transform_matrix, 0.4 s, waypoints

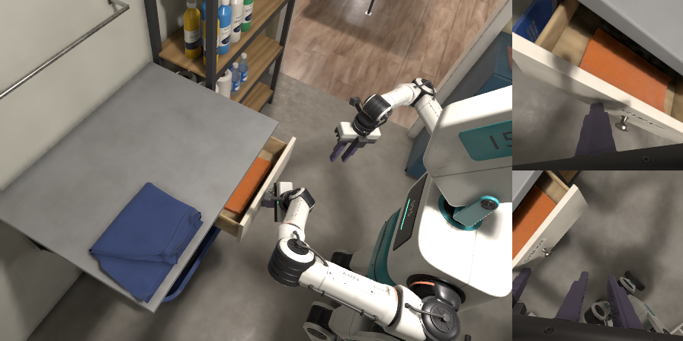R 351 -237 263, 10 3 -99, -82 -56 -10, 34. L 512 -37 92, 44 -22 -87, 47 -77 43, 0. Base. Camera 392 564 1201, 16 -53 -83, -88 -45 12
right matrix: 0.561 -0.822 0.099 0.351 -0.827 -0.561 0.032 -0.237 0.029 -0.100 -0.995 0.263; gripper: 0.034
left matrix: 0.766 0.465 0.443 0.512 0.595 -0.774 -0.216 -0.037 0.243 0.429 -0.870 0.092; gripper: 0.000
base: 0.000 0.000 0.000

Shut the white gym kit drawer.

right matrix: 0.561 -0.822 0.098 0.351 -0.827 -0.561 0.032 -0.237 0.029 -0.099 -0.995 0.263
left matrix: 0.764 0.464 0.449 0.545 0.596 -0.773 -0.215 -0.038 0.248 0.432 -0.867 0.092
